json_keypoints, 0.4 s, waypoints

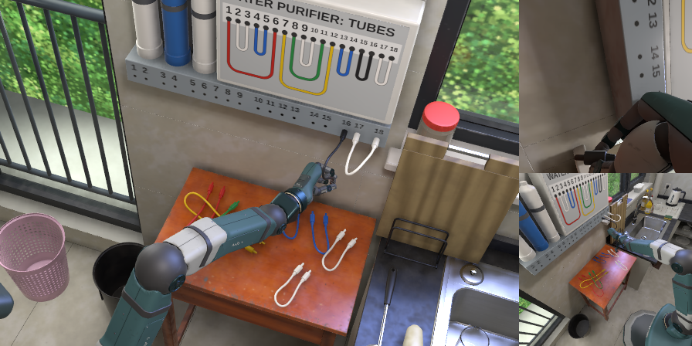R 734 -251 320, 61 -54 -58, 75 15 65, 1, tips 11 35 124, 16 58 125, 7 45 63. Base. Camera -333 -455 1649, 59 22 -78, 40 -91 4
{"arm": {"points": [661.2, -186.3, 389.2, 726.6, -253.1, 313.2, 742.2, -249.9, 326.7], "thumb": [11.3, 35.2, 123.6], "index": [15.9, 57.5, 125.1], "middle": [6.6, 44.7, 63.0]}, "base": [0.0, 0.0, 0.000]}

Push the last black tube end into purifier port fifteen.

{"arm": {"points": [626.6, -151.8, 389.8, 719.3, -224.1, 363.8, 726.7, -218.3, 381.4], "thumb": [17.4, 59.6, 113.5], "index": [20.2, 34.2, 114.5], "middle": [6.6, 44.8, 63.1]}}
